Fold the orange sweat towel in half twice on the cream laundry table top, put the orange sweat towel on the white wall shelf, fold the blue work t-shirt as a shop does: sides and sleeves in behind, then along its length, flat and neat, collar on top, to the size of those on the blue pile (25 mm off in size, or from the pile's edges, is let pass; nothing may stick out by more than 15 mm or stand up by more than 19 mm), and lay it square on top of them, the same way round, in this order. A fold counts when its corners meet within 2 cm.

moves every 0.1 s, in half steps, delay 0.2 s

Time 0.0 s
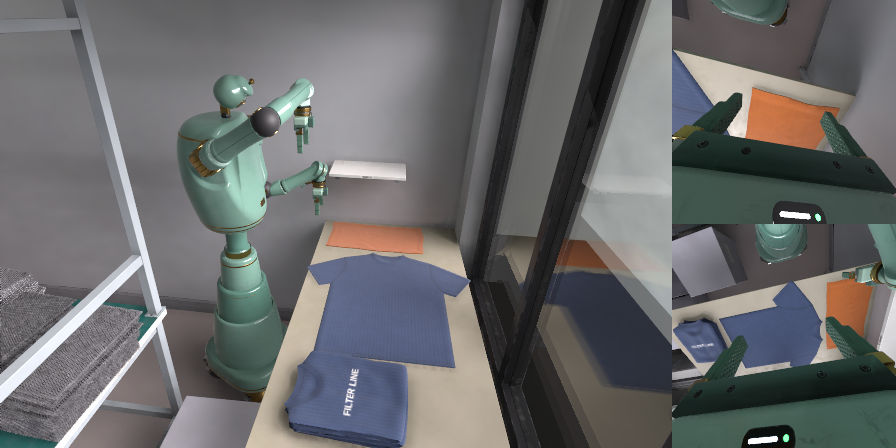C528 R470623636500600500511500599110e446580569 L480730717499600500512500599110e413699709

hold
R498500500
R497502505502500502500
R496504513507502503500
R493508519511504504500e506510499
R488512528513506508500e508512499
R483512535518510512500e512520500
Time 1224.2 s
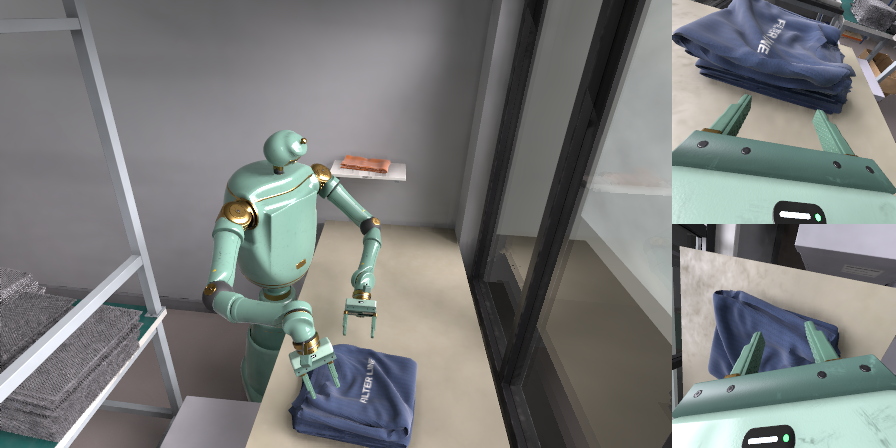C528 R497724433534591476412521458062e417687482 L522753513489543410401500512087e540709631

R512482525498472500500 L500490502498496500500
R511482523496470503505 L498492502498496500497
R512484525496470503500 L501490504498496500500
R514486526498470500504 L503490504498496500500
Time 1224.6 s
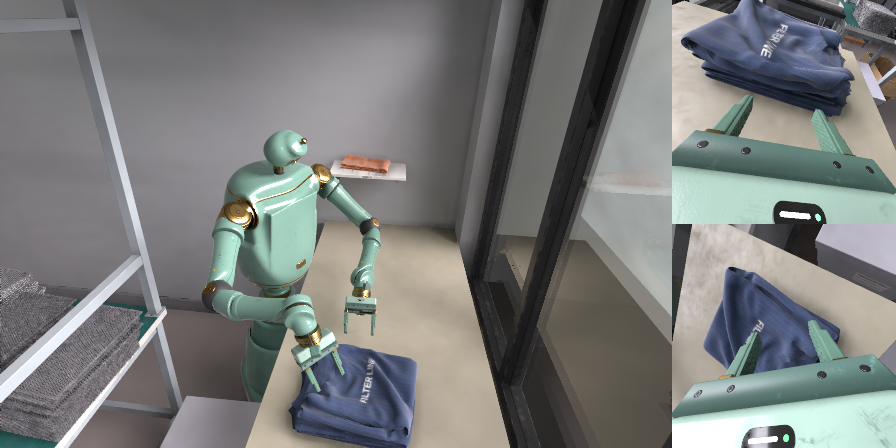C528 R500721437537591480421519441071e417686482 L522751513491542410400500510080e539710633

R514486526496470501500 L501492504498496500500
R514486526496470503505 L500494502498496500496
R516488528496470503500 L502492502
R516490528496470501505 L500492502498498500500
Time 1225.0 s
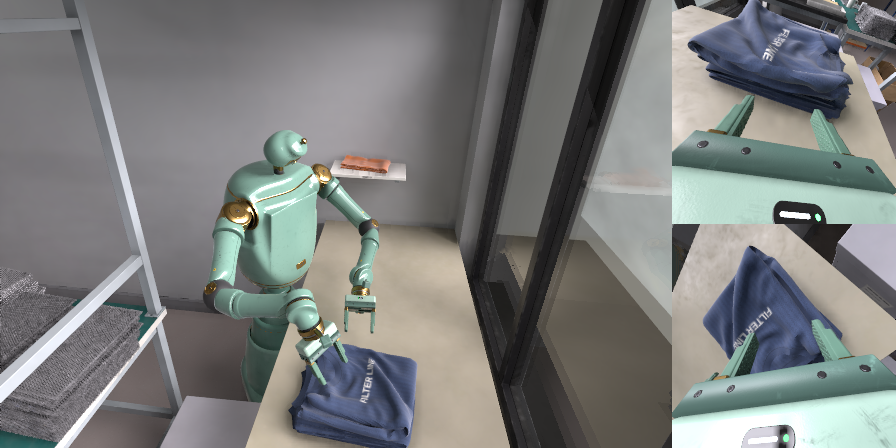C528 R503718443540591487437517425080e419686482 L523749514494541409400500507076e538712634

R516490530498470500500 L500494502498496500500
R515490530498472502504 L498494502498496500495
R515492530496472503500 L500494502498496500500
R517494532496470501505 L502496502498496500500
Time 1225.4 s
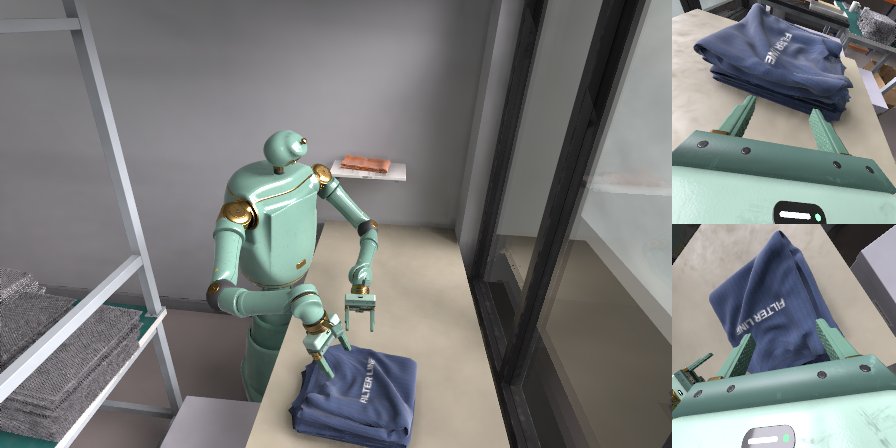C528 R507716449541591494455514412089e421685482 L523748514496540408400500504071e537714635

R519494532496470501500 L500496502498496498500
R517494532496472503503 L498496502498496498496
R515496530498474502500
R514498526498476500500 L500498500498498500500
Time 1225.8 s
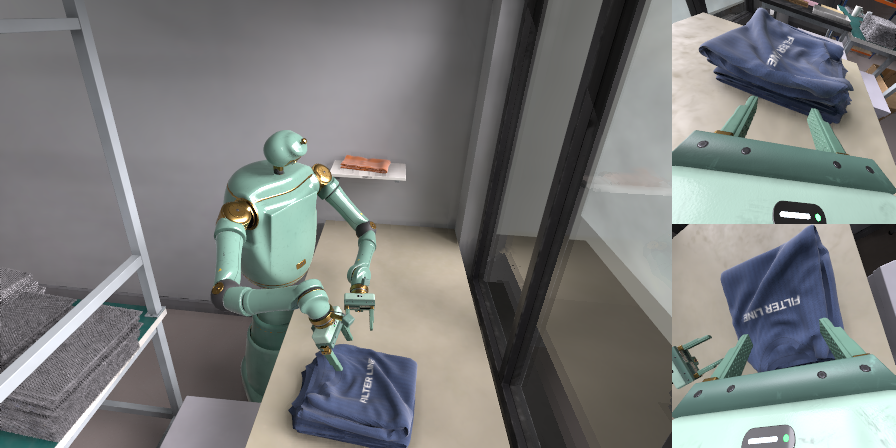C528 R510715456540592500475511404097e424686482 L523747515499538408400500501067e535716637

R511500521498482500500
R508500515498488500500
R503498508
R500498502500498500503
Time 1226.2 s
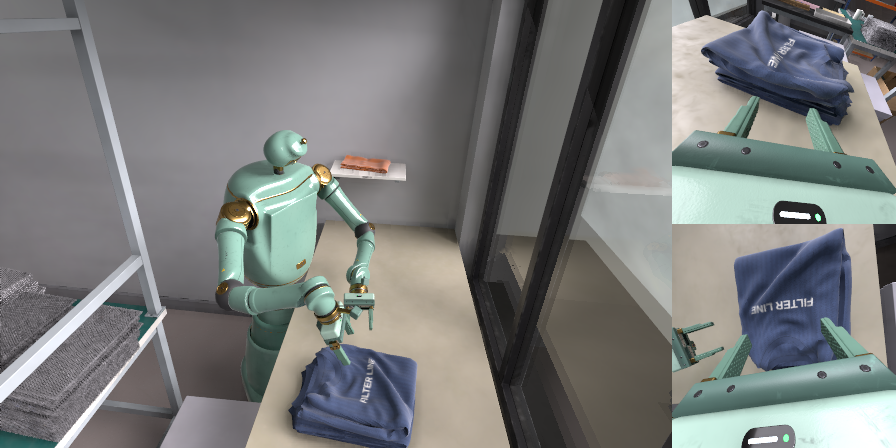C528 R513715460539592504489509401097e427686483 L523747514500538407400500500067e534717637

hold
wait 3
R503498504 L502498502500498500500 B500500499
R509498507 L505498505 B500500496
R516500510500498500500 L510500511500496500500 B500500492
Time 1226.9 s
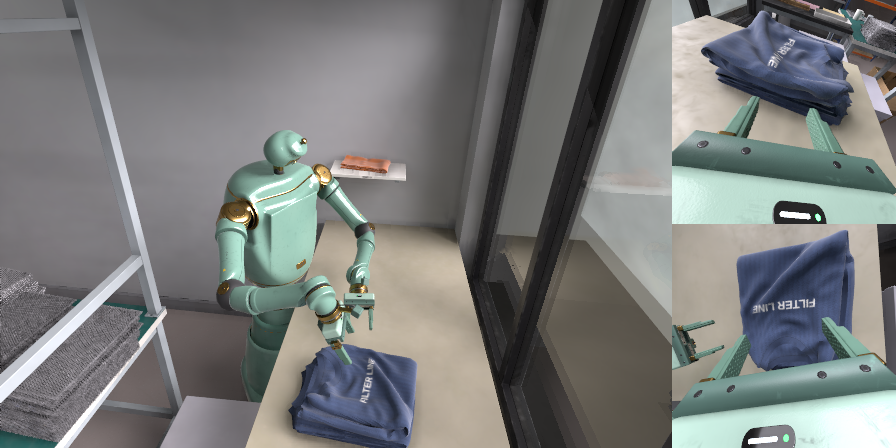C528 R513715460539592505490510401100e427686483 L523747514500538407400500500067e534717637

R522500513500494500500 L514500516500496500500 B500500489
R531498516500494500500 L519500519500494500500 B500500486
R535498519500494500500 L523498521500494500500 B500500483
R540498523500492500500 L526498525500492500500 B500500481
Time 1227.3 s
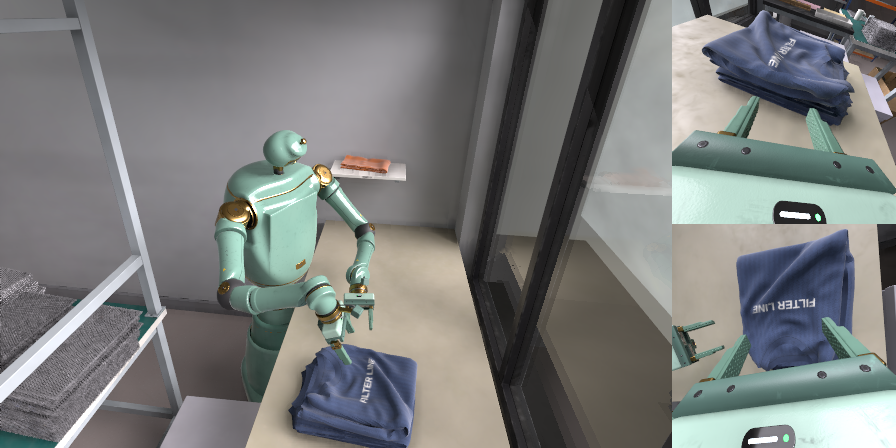C528 R513715460539592505490510401100e428686484 L524747515500538407400500500067e535718637

R542500524500492500500 L526498525500492500500 B500500479
R544500524500492500500 L528500526500492500500 B500500478
R544498524500492500500 L528498526498492500500e494512529 B500500479
R542498522500492500500 L526500527500492500500 B500500480
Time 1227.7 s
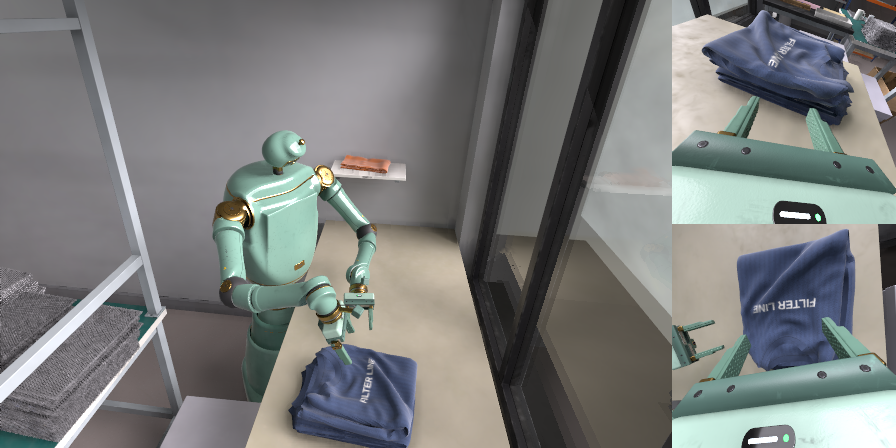C528 R513715460539592505489510401100e429685487 L524747514500538407400500500067e538719636

R537498521498492498500 L524498523500492500500 B500500481
R533498517498494498500 L521498519500492500500 B500500483
R527498516500496500500 L516500516 B500500487
R520498513500496500500 L512500512500496500500 B500500490
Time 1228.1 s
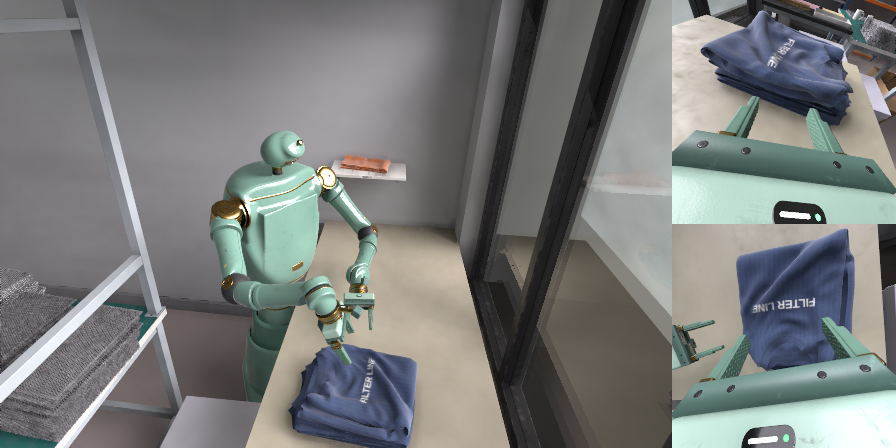C528 R513715460539592505490510401100e429684489 L523747514500538407400500500067e538721636

R513498508 L509500509 B500500493
hold
hold
hold
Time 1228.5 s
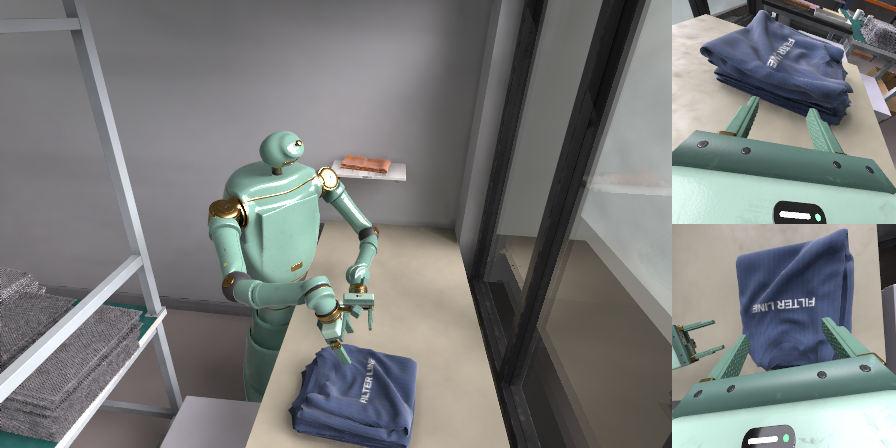C528 R513715460539592505489510401100e430684490 L523747514500538407400500500067e539721636

R501502510500500500497 L502498502501498504500
R505508520498500502492 L505498503499496510496
R508514529 L507496507498496516500
R512516541498500502494 L509496507499494520497
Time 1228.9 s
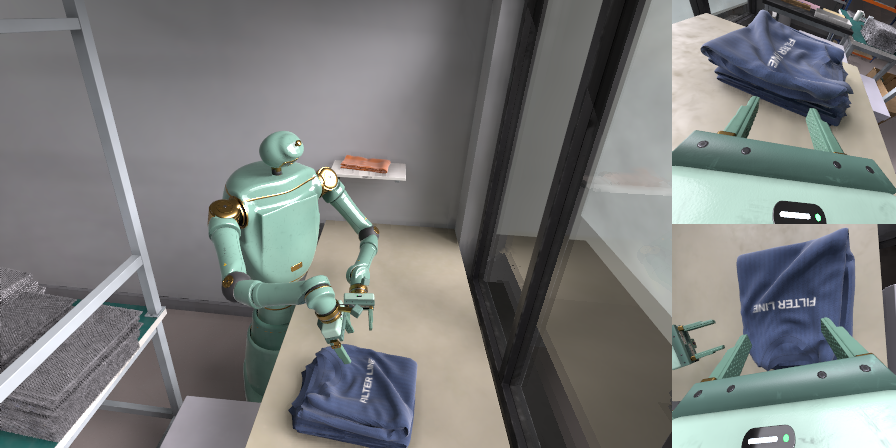C528 R513716462539592504489509401092e430685490 L524747514500538407400496499063e539721636

R515520548498502502500 L513496506499492524500
R515524550497502505494 L513496506500490526497
R515526550 L513496506500490528500
R513526549499500504494 L513496506498490529497
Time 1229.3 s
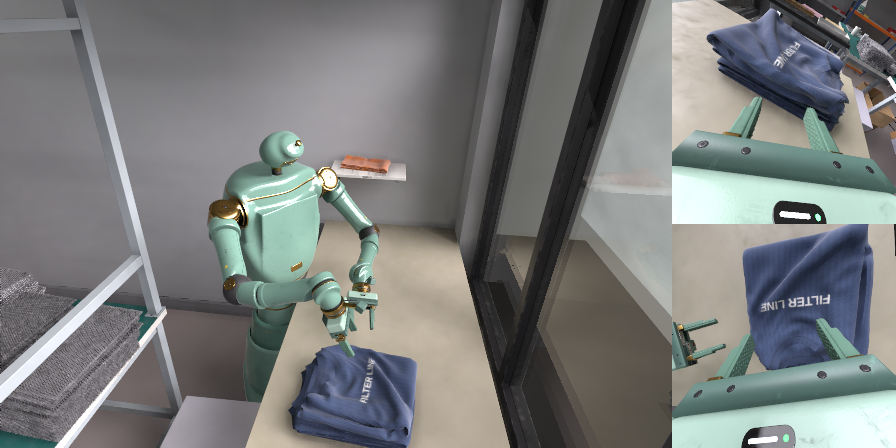C528 R516720472537593502488507401080e430688492 L526747516498537407403479493057e540721638

R513524547499500504500 L515496504498488529500
R512526543496500503494 L513498504500490530497
R512526539496502503500 L512498502500490530500
R511526535497502505494 L512498500498490529497
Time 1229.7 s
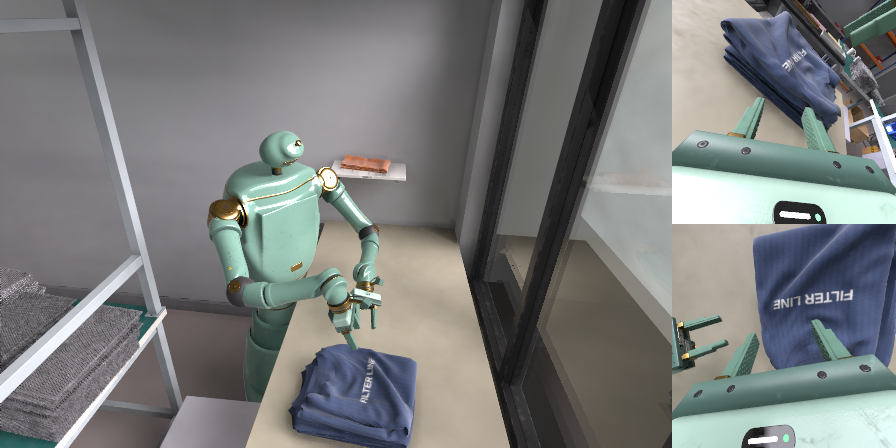C528 R519726481534594500487504401068e432692494 L529746517497536407411457486051e540721640

R509526531 L512498500498490529500
R508526527497500505494 L512498502498490529497
R505526521 L510498501500490528500
R504526516496502503500 L510500501500490528497
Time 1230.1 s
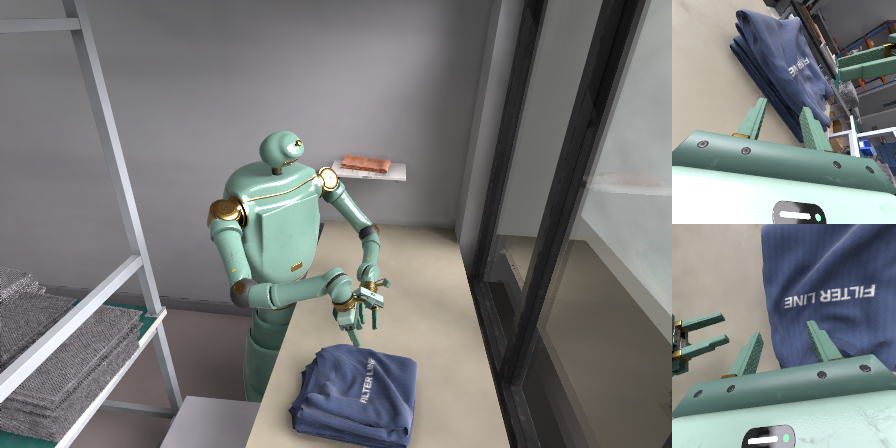C528 R522732488531595497486502401056e434695496 L532746517496535406424439480045e539721641

R504526512498502502500 L510498499500490528500
R503526510 L510500499500490528500
R503526508 L510500497498490529500
R503526506500500500497 L509502495498490531495e491508495
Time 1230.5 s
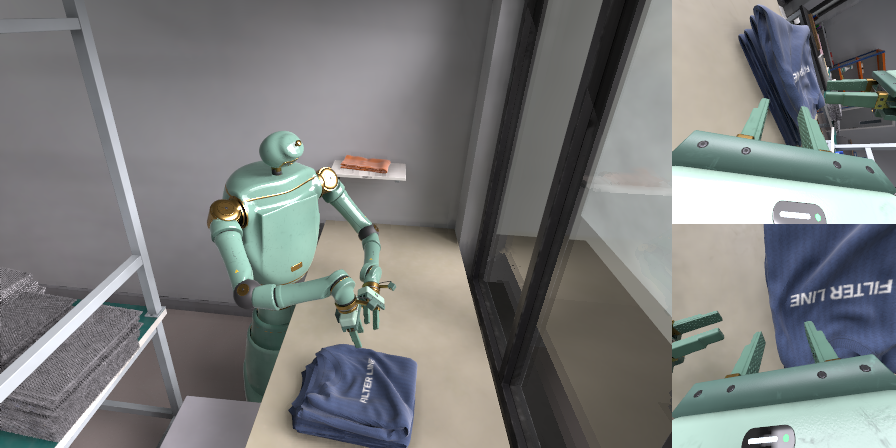C528 R523738491530595496485500401056e435697498 L535746517496534406440424475042e539721641

R503524506 L509504493500490530500
R503526506 L509506493500490528497
R503526506 L509508493500490528500
R503526504 L507508491500492528497
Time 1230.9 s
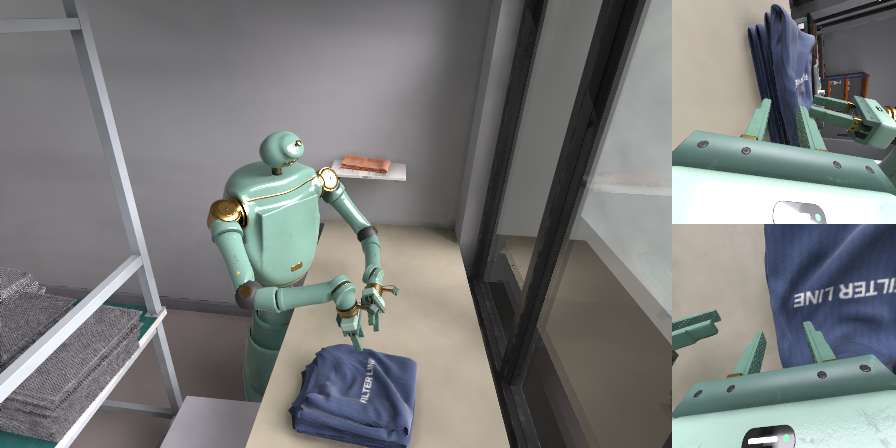C528 R524744492530595496485500401053e436700500 L537747515496533406461412471034e538723639

R501526504 L506508489500492528500
R501526504 L508508489500490528500
R500524502 L507510491500490526500
R500520502 L505508491499492522497
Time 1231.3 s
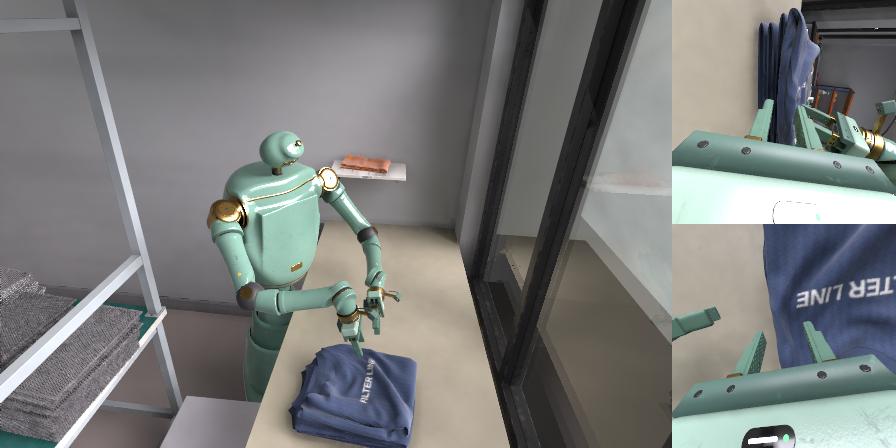C528 R524750493530595496486500401053e436702502 L538749513495532405483406470031e537722637

R500514500 L503506493500494516500
R500510500 L501504496500496512500
hold
hold
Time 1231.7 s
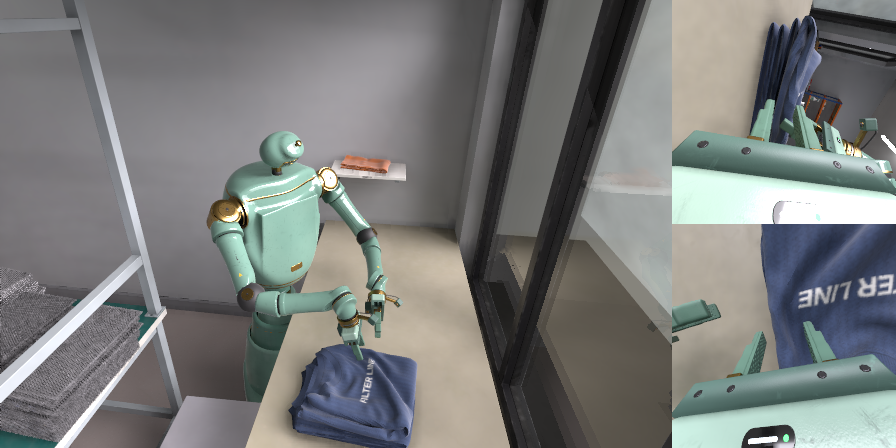C528 R524753493530595496486500401053e436704503 L539751511495531405498405469028e537722635

hold
R498502498500500500495 L500500500
R497504496
R500504498
hold
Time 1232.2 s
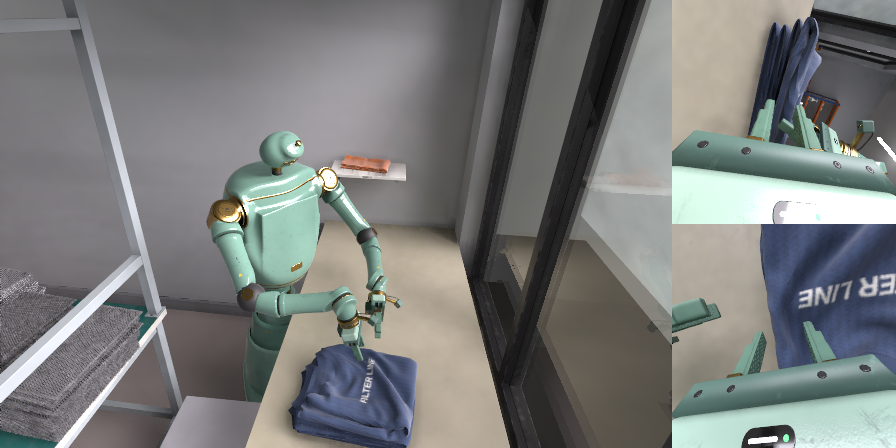C528 R524754493530595496486500401048e436704503 L539751511495531405498405469028e537722635

hold
hold
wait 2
R498498498500500500493
R497498494500500500486
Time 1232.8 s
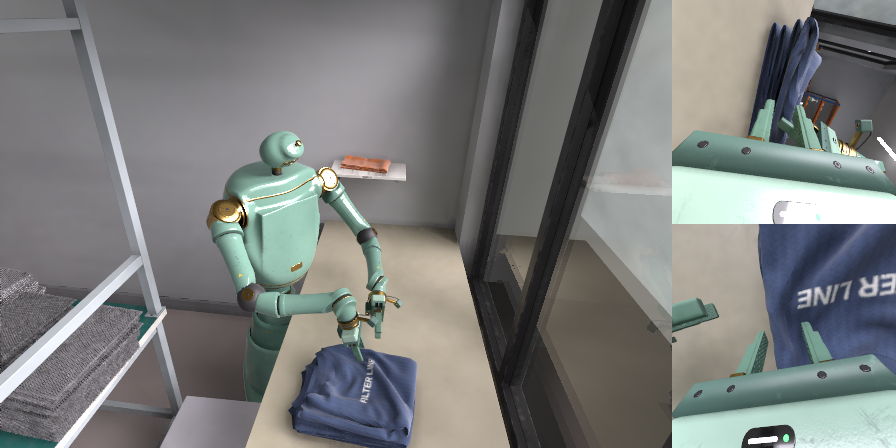C528 R524754493530595496486500401046e436704503 L539751511495531405498405469028e537722635

R499498492
R499500494500500500492
R499500494
R499500494500500500493
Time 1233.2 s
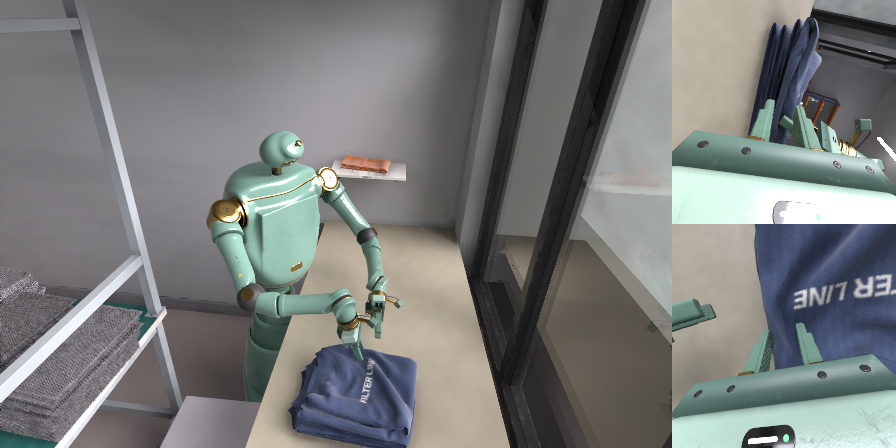C528 R524754491530595496486500401026e436704503 L539751511495531405498405469028e537722635

R499498494
R497498494498500500493
R497498492
R499500494500500500496
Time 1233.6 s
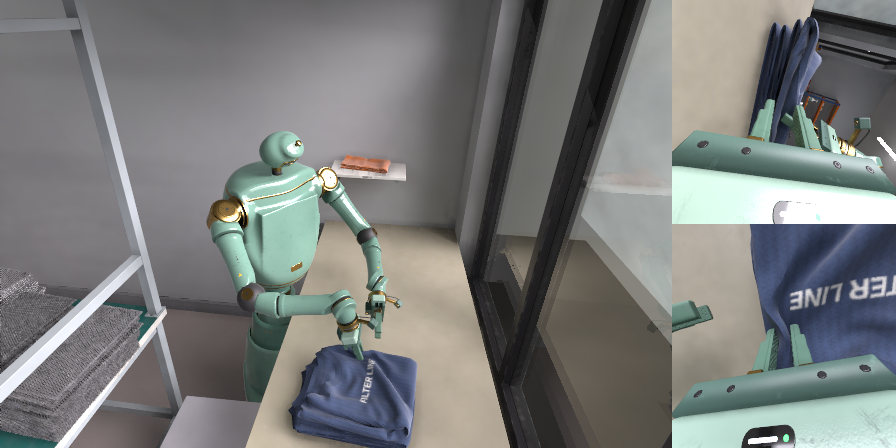C528 R524754490529595496486500401012e436703502 L539751511495531405498405469028e537722635

R499500494
R499500494500500500495
R497498492
R499498494
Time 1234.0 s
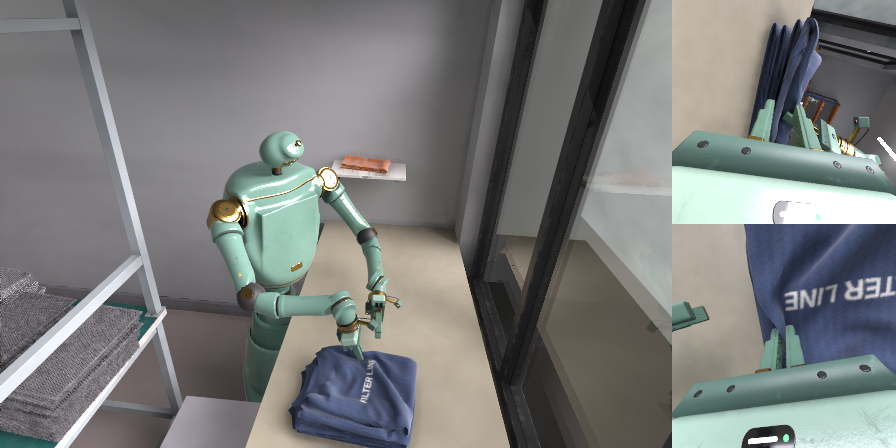C528 R523754488529595496486500401004e436703502 L539751511495531405498405469028e537722635

R499500496
hold
hold
hold
hold
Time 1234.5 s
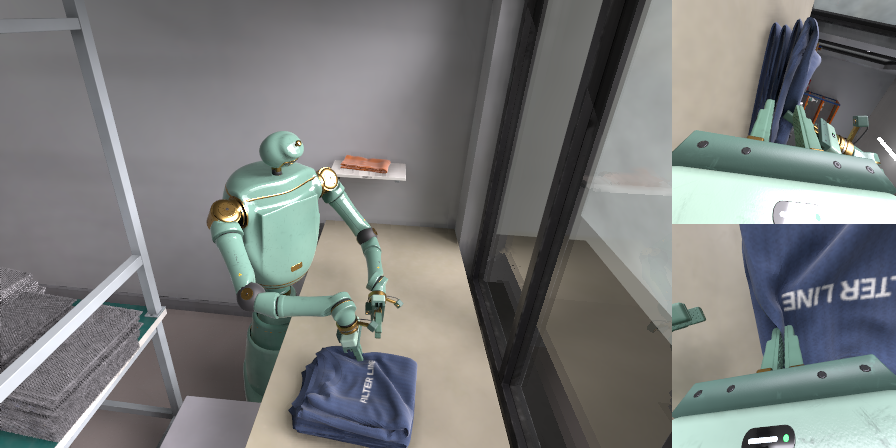C528 R523754487529595496486500401004e436703502 L539751511495531405498405469028e537722635

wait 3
R498494498
R498488498502498500500
R499482496506498499500
R499478492508498499500
R497474490508498497500
R496474488508498499500
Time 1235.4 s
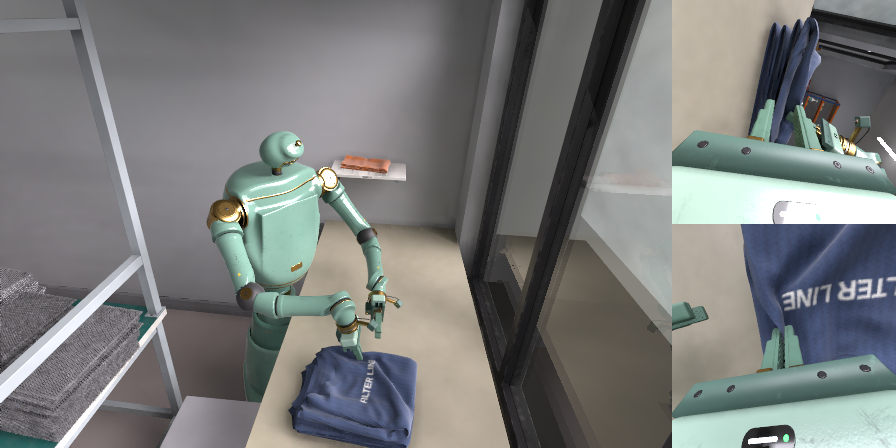C528 R523751486530595499487503401004e436701501 L539751511495531405498405469028e537722635

R496474486508496499500
R498474484508496499500
R495476480508498499500
R495476480508498499500
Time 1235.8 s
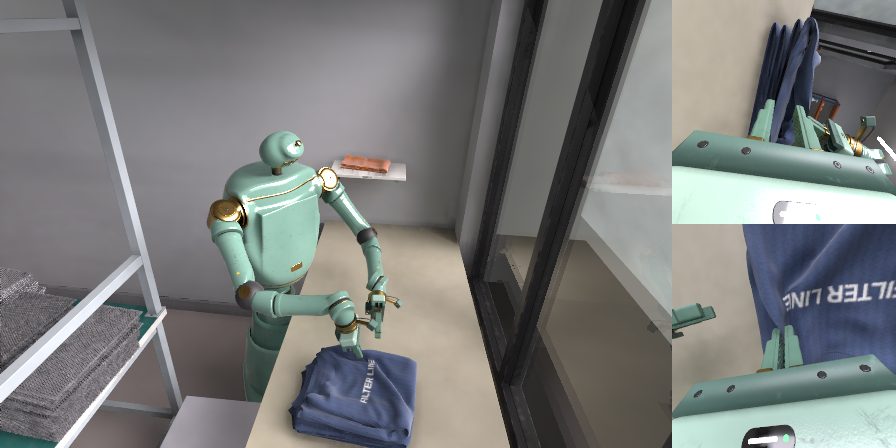C528 R523746484531595505489509401004e436698499 L539751511495531405498405469028e537722635

R495476479508498497500
R495478479508498497500
R495482480506498499500
R495484482506498499500
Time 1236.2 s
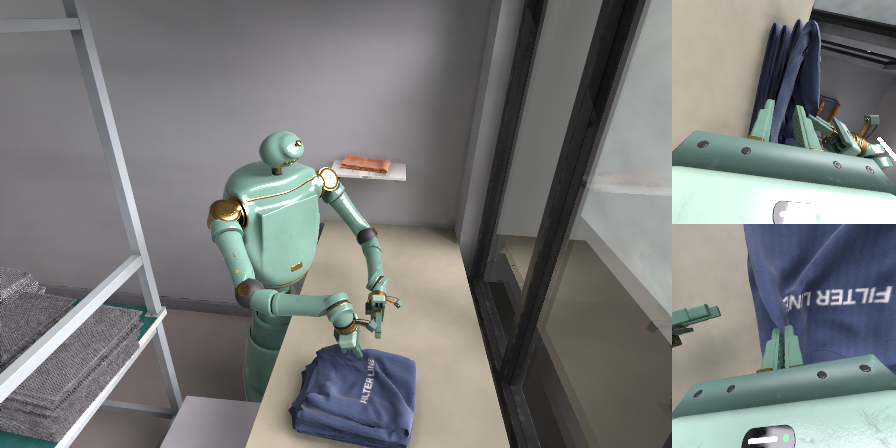C528 R521741478532594512491515402004e436695498 L539751511495531405498405469028e537722635

R496488486506498499500
R497492490
R499496496
R500498498
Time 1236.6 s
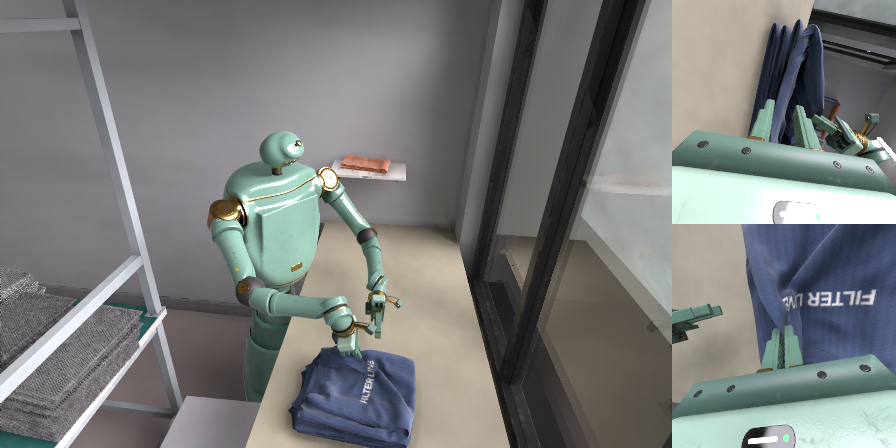C528 R521739475532593515492519402004e437693497 L539751511495531405498405469028e537722635

hold
hold
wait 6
L500502498
L497506494
